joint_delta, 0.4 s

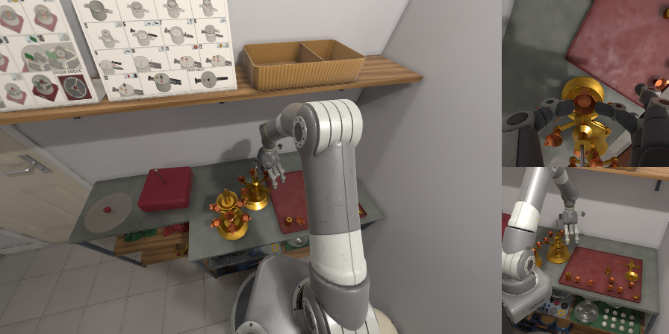R joints -27 39 1 96 -16 54 136, 570 269 181, -2 -2 -100, -52 -86 2, 32, tips 0 -30 158, 30 95 176, 0 25 160, -30 94 176. Torso joints 843. Base. Head 18 50. Camera 14 182 908, 61 19 -77, 30 -95 0

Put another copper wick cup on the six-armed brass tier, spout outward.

R502502501505505486503485t500506497i500500500m500490496r500500500 B500500500
